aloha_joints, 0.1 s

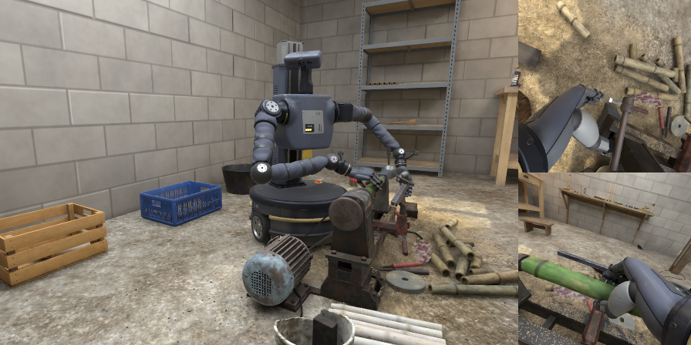R joints 35 25 -71 115 13 -41 58, 416 118 345, 4 55 -83, 78 50 38, 32, tips 15 20 124, 22 67 125, 5 66 125, -11 65 121, -28 87 110. L joints 91 119 -137 92 134 -34 37, 225 550 259, 42 -76 -50, -20 -61 77, 96, tips 13 7 123, 21 -105 125, 4 -105 125, -13 -106 122, -28 -102 103. Torso joints 169. Base. Camera 1442 -949 679, -88 43 -19, 44 90 0
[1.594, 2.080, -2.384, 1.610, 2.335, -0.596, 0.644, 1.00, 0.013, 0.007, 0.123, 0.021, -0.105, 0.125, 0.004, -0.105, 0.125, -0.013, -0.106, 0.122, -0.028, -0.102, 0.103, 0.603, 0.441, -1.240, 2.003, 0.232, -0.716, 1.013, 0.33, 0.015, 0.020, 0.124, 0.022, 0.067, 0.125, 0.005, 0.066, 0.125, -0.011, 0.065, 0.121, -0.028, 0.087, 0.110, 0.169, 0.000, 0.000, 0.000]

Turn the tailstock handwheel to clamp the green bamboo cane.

[1.430, 2.110, -2.143, 1.690, 2.291, -0.664, 0.766, 1.00, 0.018, 0.007, 0.123, 0.021, -0.105, 0.125, 0.004, -0.105, 0.125, -0.013, -0.106, 0.122, -0.028, -0.104, 0.103, 0.595, 0.438, -1.235, 2.010, 0.218, -0.728, 1.020, 0.18, 0.020, 0.063, 0.107, 0.020, 0.045, 0.117, 0.005, 0.052, 0.120, -0.011, 0.058, 0.119, -0.028, 0.087, 0.110, 0.170, 0.000, 0.000, 0.000]
